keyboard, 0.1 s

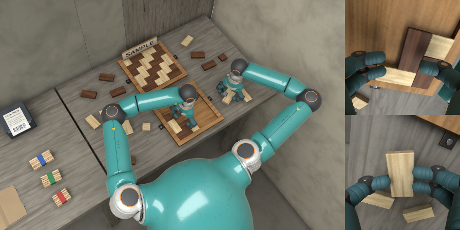R 333 1382 838, 0 100 0, -84 0 54, 28, tips 0 -25 130, 12 21 130, -12 21 131. L 119 1387 710, 0 100 0, 71 0 -70, 44, tips 0 31 129, 12 -30 131, -12 -30 131. Base. Camera 1423, 4 88 47, 100 -5 0

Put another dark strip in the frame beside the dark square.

R> a6 r3 s2 q2 x15 L> a15 r2 w5 q4
